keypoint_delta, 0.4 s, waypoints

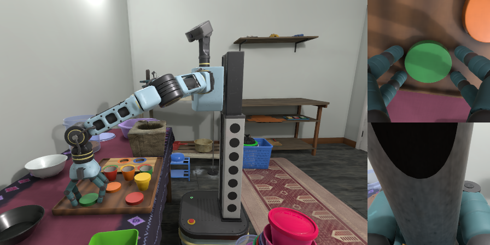R -335 30 1457, -96 5 -26, -26 0 97, 0, tips 19 12 115, 19 -17 84, -19 -20 80, -19 10 103. L -325 378 556, 0 100 0, 98 0 18, 60, tips 19 38 131, 19 -38 131, -19 -38 131, -19 38 131. Base. Camera 1106, 0 22 97, 100 2 0

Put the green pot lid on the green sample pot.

R500495498500506501500506501t500512490i500496501m500497504r500508489 L500499500477501496523501504t500488500i500512500m500512500r500488500 B500500500
